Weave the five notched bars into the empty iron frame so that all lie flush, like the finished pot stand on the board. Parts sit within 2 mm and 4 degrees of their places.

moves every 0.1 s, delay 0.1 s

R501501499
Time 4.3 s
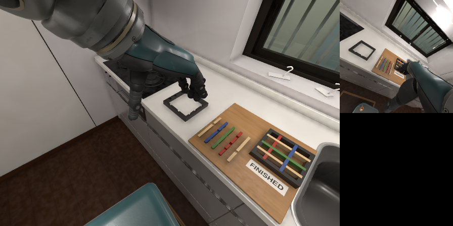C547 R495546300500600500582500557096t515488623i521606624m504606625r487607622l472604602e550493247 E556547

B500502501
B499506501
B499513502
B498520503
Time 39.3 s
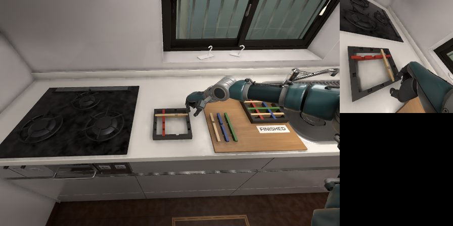C547 R527629370498600501428498569010t515528624i515566625m506542572r490541565l478540558e597554295 E498547

R535499485500467499500m500501502e512535485
R538499484500465499500e507525489
R536501484500466500500e502516495
R531502486500470500500e498508501
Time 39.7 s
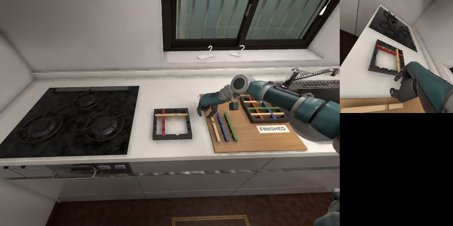C547 R542629364499600500405499531010t515529624i515565625m506543574r490540566l479539559e603566288 E498547

R523506490500478499500
R513507493499486499500
R505506496499493499500
R501504498
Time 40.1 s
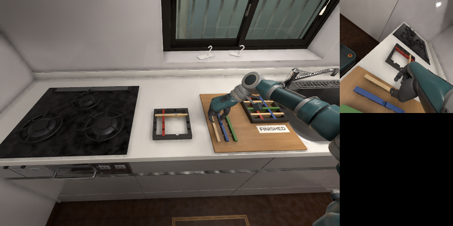C547 R553631360499600500400499498010t515529624i515565625m506543574r490540566l479539559e603568288 E498547

R499502499500500499500
R499500499
hold
hold
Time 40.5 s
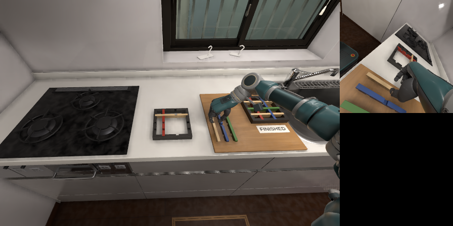C547 R553633360499600500400499496010t515529624i515565625m506543574r490540566l479539559e602569289 E498547

R499504499
R499508499500500499500
R499513499
R499515499
R500515499
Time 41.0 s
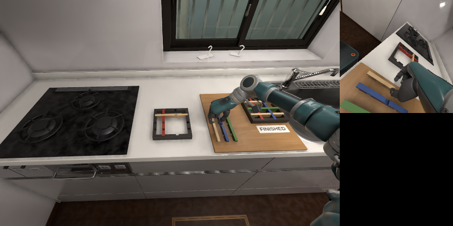C547 R553636360500600500400500496010t515529624i515565625m506543574r490540566l479539559e602570289 E498547

R499513499
R499510499
R499507499
hold
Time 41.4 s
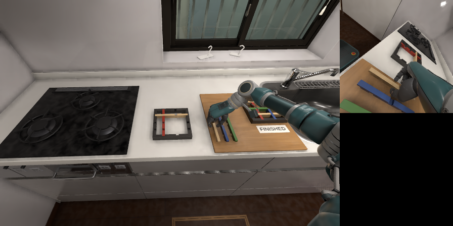C547 R553642360500600499400500496010t515529624i515565625m506543574r490540566l479539559e600573290 E498547

hold
hold
Rt500505500i500496500
hold
Rt500505500i500495500
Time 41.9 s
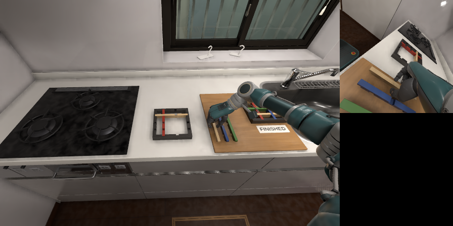C547 R553643360500600500400500496009t515530624i515564625m506543574r490540566l479539559e600573290 E498547

Rt500505500i500495500
Rt500505500i501495500
Rt500501500i500498500
Rt501505498i501495498m500500499r500500499
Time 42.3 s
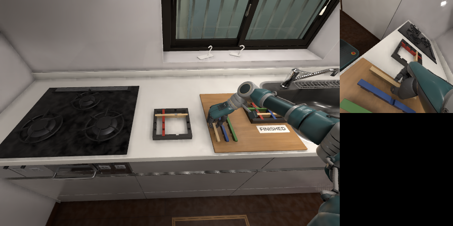C547 R553643360500600500400500496001t515535625i516559626m506543574r490540566l479539559e600573290 E498547

Rt501507497i501493497m500500497r500500497l500500497
R499497499l501500497
R499493499t500508498i501493498m500500497r500500497
R498484499501501500500m500500497r500500497l501501498e503490500
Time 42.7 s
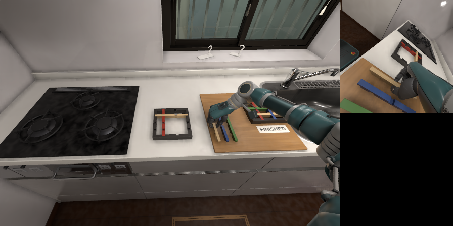C547 R553642360500600500400500496001t515535624i516558625m506544572r490540564l479539557e600573290 E498547

R497475498501502500500m500500497l500500498e505487499
R492469498500505500500t501508498m500500497r500500497l500500498
R486469497500511500500m500500497l500500498
R477475497500519500500
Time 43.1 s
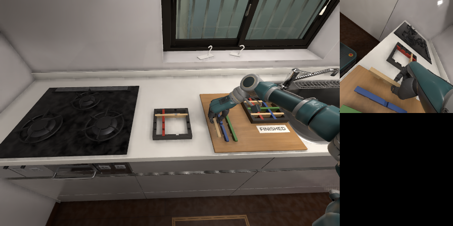C547 R551632360500600500400500502000t515536624i516558625m507544568r490540560l479539554e603568288 E498547

R469484496500527499500i501492498m500500497r500501498l500501499
R464492496500530499500e505485496
R465497496500530500500e501485501
R466499496500529500500m500501499r500501499l500501499
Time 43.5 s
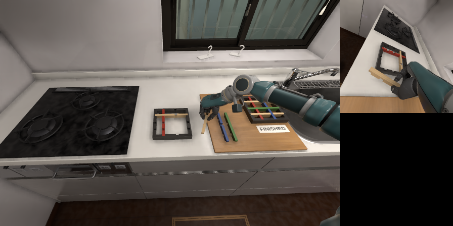C547 R539626359501600500408501540000t515536624i516558626m507544565r490540558l478540553e606563285 E498547

R467500495500529500500
R467500495500528501500e492499509
R467500496501527501500e491512510
R466501496501529500500e483523516
